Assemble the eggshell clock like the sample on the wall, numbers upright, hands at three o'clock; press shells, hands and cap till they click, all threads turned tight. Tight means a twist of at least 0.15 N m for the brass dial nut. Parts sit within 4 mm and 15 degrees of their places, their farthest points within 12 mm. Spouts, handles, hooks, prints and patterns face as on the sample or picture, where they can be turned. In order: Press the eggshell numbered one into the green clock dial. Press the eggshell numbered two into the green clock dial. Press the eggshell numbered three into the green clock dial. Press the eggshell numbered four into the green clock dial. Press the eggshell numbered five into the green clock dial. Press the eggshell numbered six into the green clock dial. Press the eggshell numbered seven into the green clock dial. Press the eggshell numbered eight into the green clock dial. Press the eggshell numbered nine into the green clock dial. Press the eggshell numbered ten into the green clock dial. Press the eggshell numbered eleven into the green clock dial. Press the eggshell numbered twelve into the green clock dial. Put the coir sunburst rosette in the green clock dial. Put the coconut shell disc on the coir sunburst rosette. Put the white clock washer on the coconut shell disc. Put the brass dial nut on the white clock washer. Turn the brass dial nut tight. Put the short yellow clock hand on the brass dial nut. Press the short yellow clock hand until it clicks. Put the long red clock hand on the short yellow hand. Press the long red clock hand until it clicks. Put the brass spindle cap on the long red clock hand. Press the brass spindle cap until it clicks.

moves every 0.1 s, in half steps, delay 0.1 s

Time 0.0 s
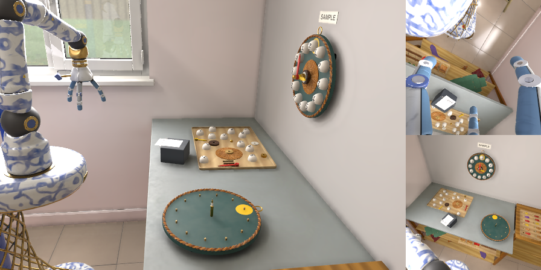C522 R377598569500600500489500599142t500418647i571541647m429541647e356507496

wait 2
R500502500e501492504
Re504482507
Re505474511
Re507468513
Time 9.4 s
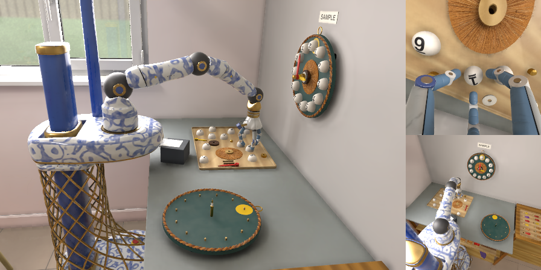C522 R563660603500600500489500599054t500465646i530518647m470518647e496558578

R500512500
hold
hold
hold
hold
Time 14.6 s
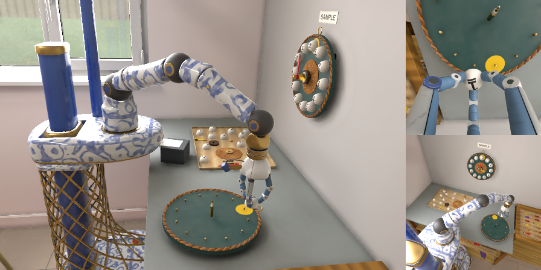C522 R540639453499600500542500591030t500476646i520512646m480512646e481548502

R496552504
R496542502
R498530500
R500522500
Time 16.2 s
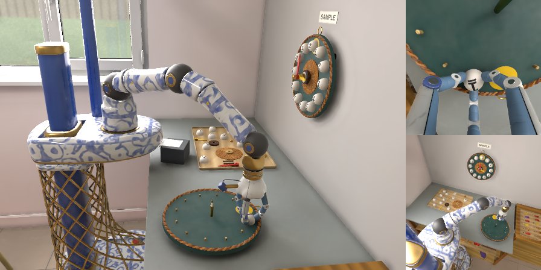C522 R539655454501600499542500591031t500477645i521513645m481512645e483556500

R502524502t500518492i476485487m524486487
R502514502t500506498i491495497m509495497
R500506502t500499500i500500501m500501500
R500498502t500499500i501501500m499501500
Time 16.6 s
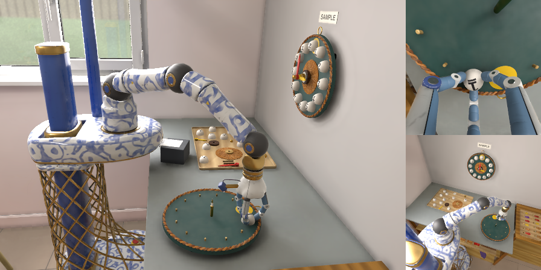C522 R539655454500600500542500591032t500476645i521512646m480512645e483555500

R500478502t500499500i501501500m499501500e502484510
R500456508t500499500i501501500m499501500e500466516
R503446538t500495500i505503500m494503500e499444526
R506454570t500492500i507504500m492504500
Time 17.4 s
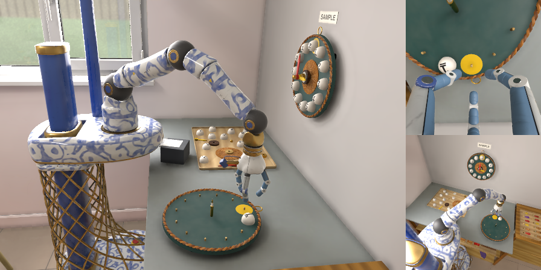C522 R541644473501600500542500591051t500466646i529517646m471517646e483538512

R508506606i501500500
R508506604
R508506606
R508506606
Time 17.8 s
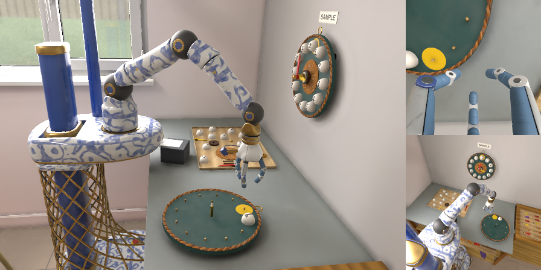C522 R543645497501600500542500591053t500465647i530517647m470518647e485531524

R508506606
R508506604
R508506604
R508506604
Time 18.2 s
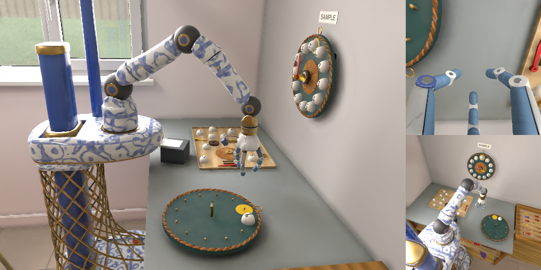C522 R545646523500600500542500591054t500465647i530517647m470517647e487528540

R508506604
R508506604e505504564
R508506606
R508506606
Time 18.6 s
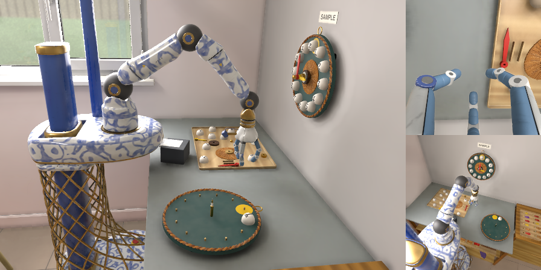C522 R547648546500600500542500591054t500465647i530517647m470517647e488529553

R508506604
R508506606
R508504604
R508506602
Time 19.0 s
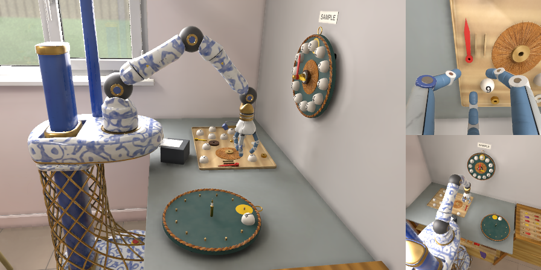C522 R549649570500600500542500591054t500465647i530517647m470517647e488532566

R508506604
R508506606
R508506604
R508506600
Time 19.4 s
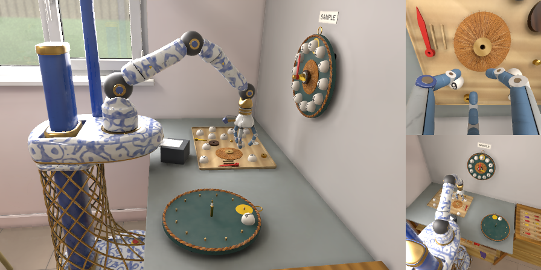C522 R551650590500600500542500591054t500465647i530517647m470517647e489537575

R506504592
R506504578
R505504556
R503502536
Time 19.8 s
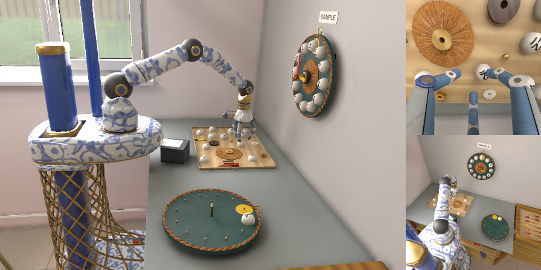C522 R552651610500600499542501591054t500465647i530517647m470517647e488545585

R500500516
hold
hold
hold
R502524498
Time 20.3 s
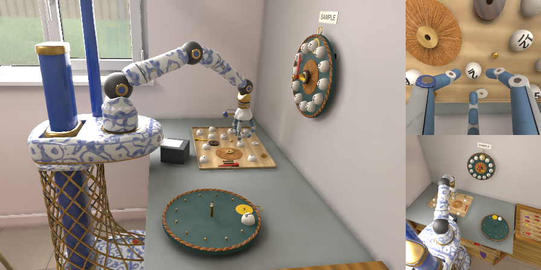C522 R553652615501600500542500591054t500465647i530517647m470517647e488547588

R502546498
R502546498
R500534500
R500516500
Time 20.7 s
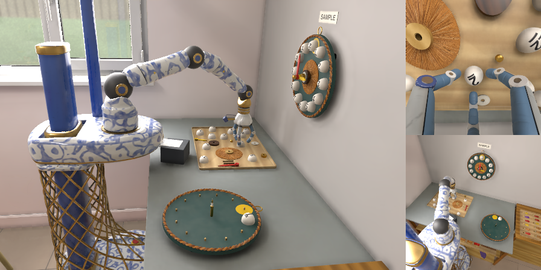C522 R553659615500600500542500591054t500465647i530517647m470517647e490552588

R500506500
hold
hold
Rt500503500i497499500m503498500
Rt500505500i495497500m505497500
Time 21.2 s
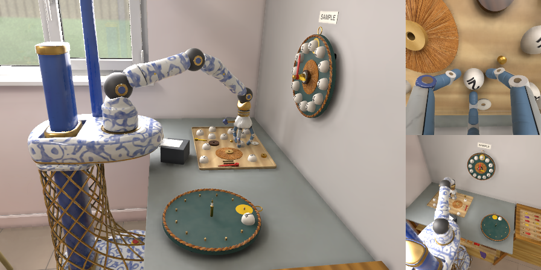C522 R553662615501600500542500591053t500466647i530517647m470517647e490554588

Rt500505500
Rt500505500i495497500m505497500
Rt500505500i495497500m505497500
Rt500505500i495497500m505497500
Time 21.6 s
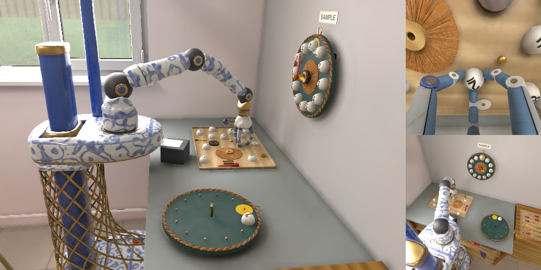C522 R553661615501600500542500591041t500472647i525514647m476514647e490554588

Rt500505500i498499500m505497500
Rt500502499i498499499m501499499
Rt500511495i486491493m513492493
Rt500520491i474485486m524486486
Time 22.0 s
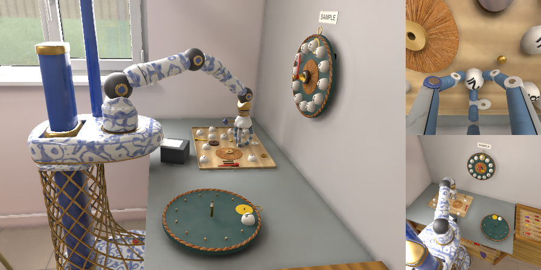C522 R553661615501600500542500591035t500475647i523513647m479512646e490554588

R500496500i475485486
R498474498i476486487
R498454490
R495448460500502500500e488448484
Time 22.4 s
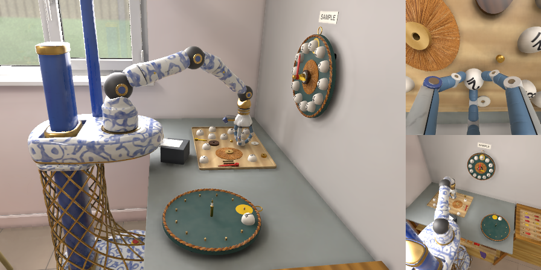C522 R553658615501600500542500591032t500476646i522513646m480512646e490552588

R492456428500504500500
R490470408500506502500t500519491i475485486m523487487
R488484396500506502500t500518492i476486487m522488488
R488490394498506500500
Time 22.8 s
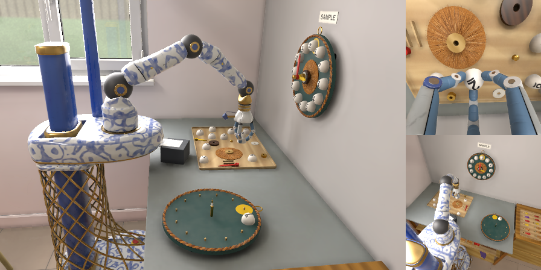C522 R551649595501600500545499589032t500476646i522512646m480512646e488537578

R488490394498504500500m521488488
R488492394500504502500
R490492392500506502500
R490490394498506500500
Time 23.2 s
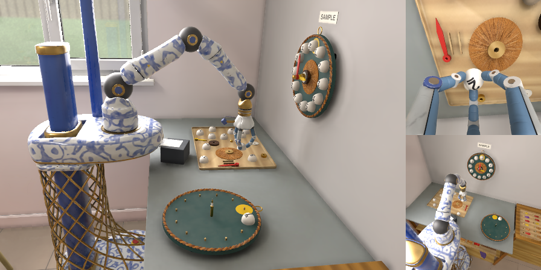C522 R548648575501600500548499588032t500476646i522512646m480512646e487532569

R488490394498504500500
R488492394500504500500
R490492392500506500500
R488492394
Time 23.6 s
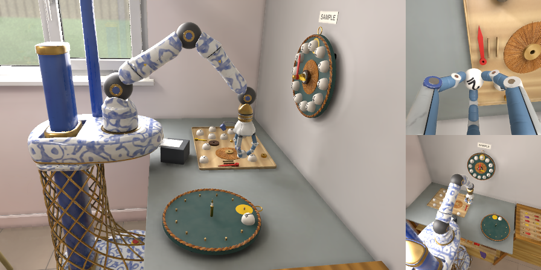C522 R545646551501600500552499586032t500476646i522512646m480512646e486527556

R488490396498504502500e495494452
R488490394498506500500e495496454
R490492394500506500500e495498448
R488492394500506500500e495502446
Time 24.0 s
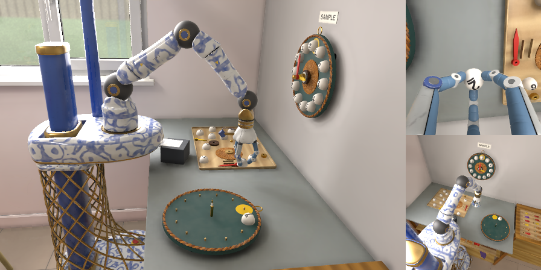C522 R543644527501600500555500584032t500476646i522512646m480512646e485525544

R490492392498506500500
R488490392498506500500
R488490394500504500500
R488492394500504500500
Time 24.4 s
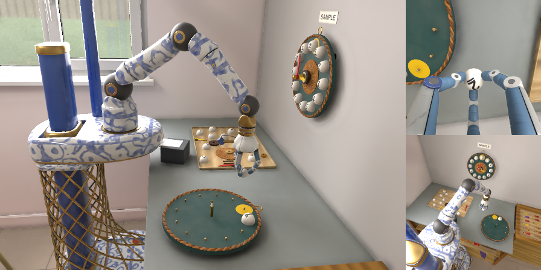C522 R540642504500600500558500581032t500476646i522512646m480512646e484526532

R488492394500506500500
R488490396498506500500
R488492396498504500500
R490492392500504500500
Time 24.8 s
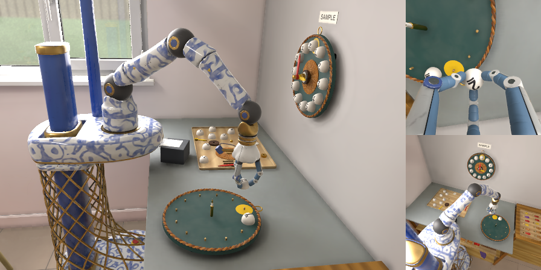C522 R537640480500600500561500579032t500476646i522512646m480512646e482530519

R488492392500506498500
R488492394498506498500
R488490398498506500500
R490492406
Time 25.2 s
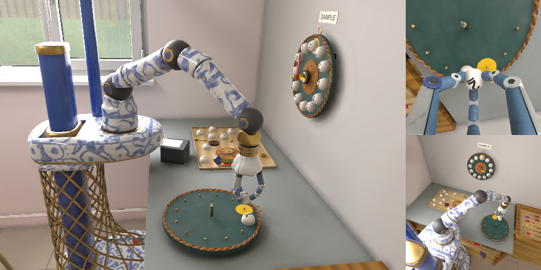C522 R534638457500600500564500576032t500476646i522512646m480512646e480538507

R490494418500504500500m521488489
R493496442500506498500t500521490i473484484m524486486
R497498464498506498500t500520491i475485486m522487488
R500498484t500518492i476486487m521488489
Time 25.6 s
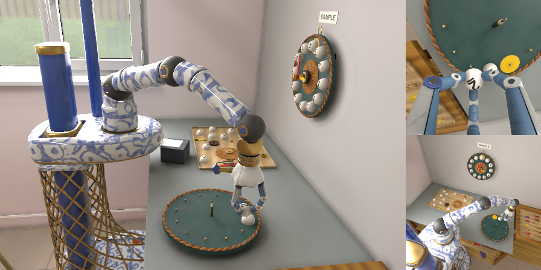C522 R533637441501600500567499574032t500476646i522512646m480512646e478549497

hold
R500498500
hold
R500502500
R498518500500502500500
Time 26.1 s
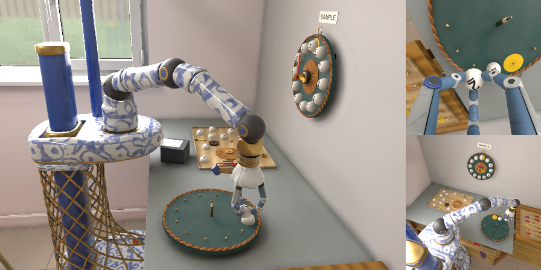C522 R532637440501600499568500573032t500476646i522512646m480512646e478551496

R498536502500504500500
R500548502500504500500
R500554502500504500500
R500544500500504500500
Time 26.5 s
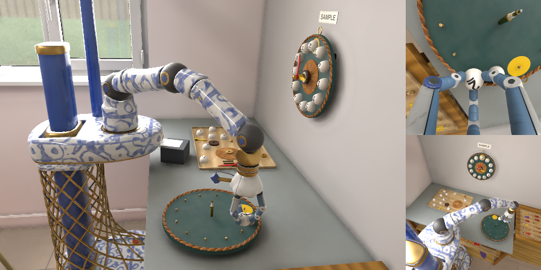C522 R532647440500600500570500571032t500476646i522512646m480512646e479556495

R498530500
R500520500500502500500
R500516500
R500516500
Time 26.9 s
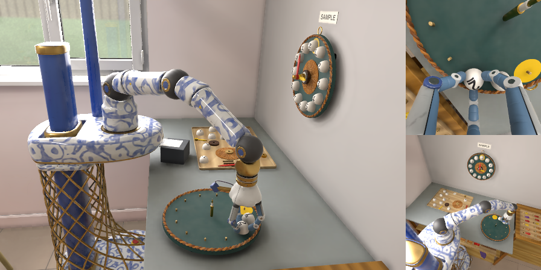C522 R532653440500600500571500570032t500476646i522512646m480512646e480560495

R500516500
R500514500
R500516500t501520490i475485485m522487487
R500522500t501522489i472483483m525485485
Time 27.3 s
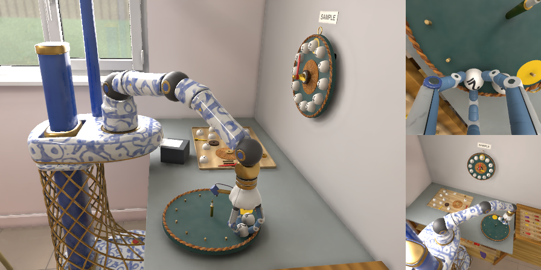C522 R532654440501600499571500570032t500476646i522513646m480512646e480561494

R500526500t500524488i469482481m529483481
R500530500t500525487i468482480m530482480
R500534502
R500534502
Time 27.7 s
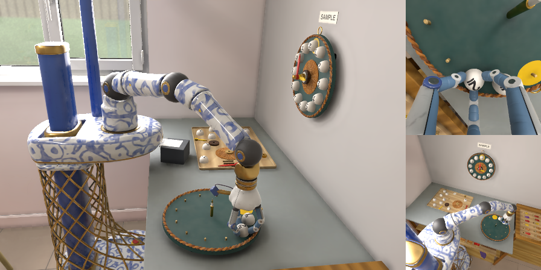C522 R532655440501600499571500570032t500477645i522513646m481512645e480562494

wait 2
R500522500t500513495i482490492m516490492
R500512500t500501500i499500500m501500500
R500506500t500499500i501500500m499500500
R500496502t500499500i501501500m499500500
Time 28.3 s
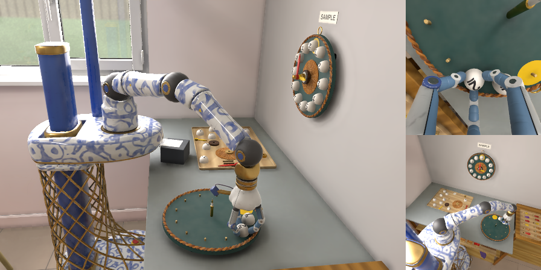C522 R532655440500600500571500570034t500476646i523514646m480513645e480562494

R500474504t500498500m499500500
R500452510t500498500i501501500m498501500
R503446540t500493500i506503500m492504500e503432532
R506456574t500493501m492504501e509416552
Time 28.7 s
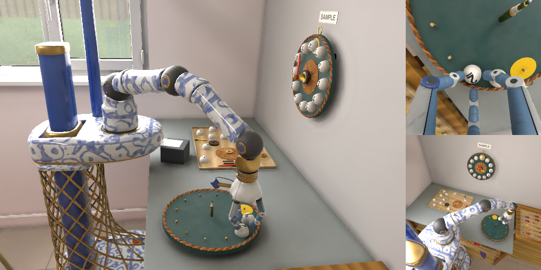C522 R532647444501600499571500570041t500472646i525515646m477514646e480552498

R506472598t500494501
R506488606m496502501
R508498610t500498500
R508502610
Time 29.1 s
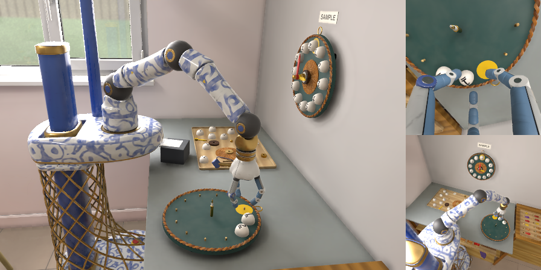C522 R534643463501600499571500570052t500466647i530517646m471517647e481539508

R506504612
R506504610
R508504608
R508504608
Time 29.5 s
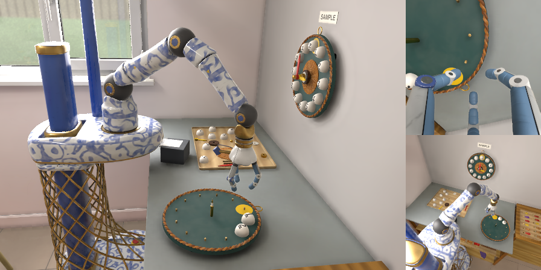C522 R536644491501600499571500570053t500465646i530517646m470518647e483528524

R506504608
R506504610
R508506610
R508504608e505494562
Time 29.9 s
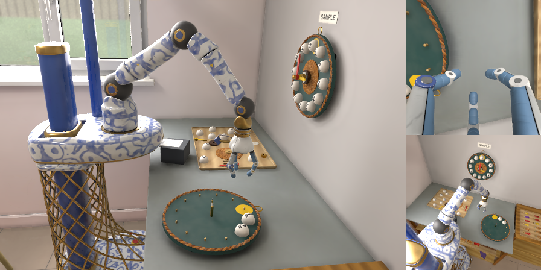C522 R537645512501600499571500570053t500465646i530517646m470518647e483525534

R508504608e505496564
R506504610e503498560
R506504608e503500558
R508504608502500500500e503504558
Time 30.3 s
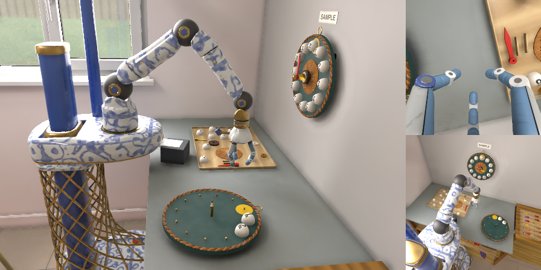C522 R540646539500600499571500570053t500465646i530517646m470518647e484524551

R508504610
R506506608
R506506608
R506504610
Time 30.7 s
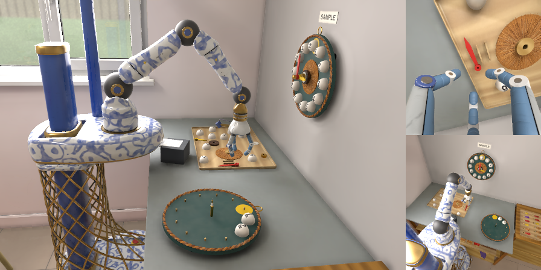C522 R541647564501600499571500570053t500465646i530517646m470518647e484526565

R506504610
R506504608
R508504608
R508504608502500502500
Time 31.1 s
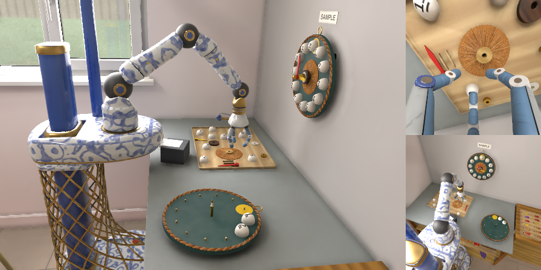C522 R543648588500600499571500570053t500465646i530517646m470518647e484530577

R508504608
R506504610
R506504608
R506504608
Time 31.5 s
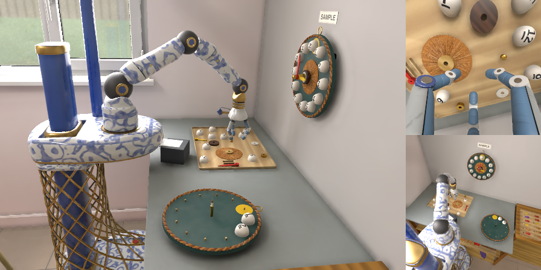C522 R545649609499600500571501570053t500465646i530517646m470518647e484536586

R506506608
R508506608
R508504596
R506502578
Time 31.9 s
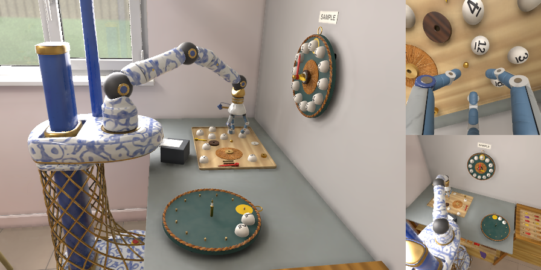C522 R547650633499600500571501570053t500465646i530517646m470518647e483549597

R503502558
R503502538
R502500518
hold
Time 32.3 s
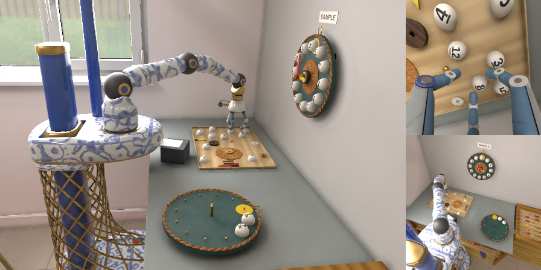C522 R547651645500600500571500570053t500465646i530517646m470518647e483561602

hold
hold
R500500500
B499503500
